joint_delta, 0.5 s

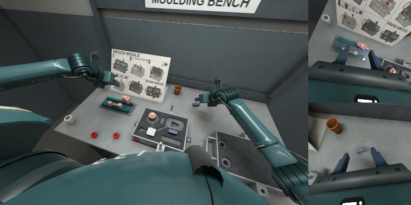R joints 44 20 -46 79 -147 61 14, 631 -99 105, 59 26 -77, 41 -91 1, 64. L joints 74 85 -81 123 -123 62 55, 462 382 223, 57 8 -82, 15 -99 1, 56. Torso joints 437. Base. Camera 104 26 583, 63 22 -74, 33 -95 0

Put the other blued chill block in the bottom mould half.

R504445482356493399462500 B500500500
